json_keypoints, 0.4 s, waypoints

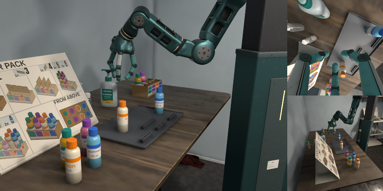R 208 441 175, 2 9 -100, -80 -60 -7, 39, tips 0 -28 152, 24 14 152, -24 14 153. Base. Camera -836 677 398, 92 -29 -27, -30 -95 1
{"arm": {"points": [205.7, 430.3, 294.5, 231.1, 458.8, 177.0, 184.2, 423.9, 173.0], "thumb": [0.0, -27.5, 152.4], "index": [24.0, 13.8, 152.5], "middle": [-24.0, 13.8, 152.7]}, "base": [0.0, 0.0, 0.000]}

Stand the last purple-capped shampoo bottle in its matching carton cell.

{"arm": {"points": [84.8, 498.7, 293.2, 97.3, 539.0, 177.1, 65.4, 490.1, 171.5], "thumb": [0.0, -27.6, 152.3], "index": [24.0, 14.1, 152.4], "middle": [-23.9, 14.1, 152.6]}, "base": [-0.1, 0.0, 0.000]}
